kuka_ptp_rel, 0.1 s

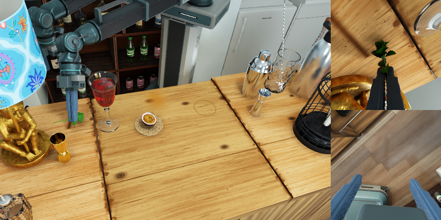R joints 0 153 189 0 -90 0, 794 -169 993, 0 0 -100, 0 -100 0, 80. L joints -10 210 217 -31 -62 30, 997 114 1051, 54 36 -76, -28 93 24, 2. Torso joints 743. Camera 1382 600 1688, -64 -27 -72, -46 89 7

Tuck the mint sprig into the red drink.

L: PTP_REL {A1 -0.04, A2 -4.8, A3 -4.8, A4 1.15, A5 2.95, A6 2.13}
L: GRIP(5.4)
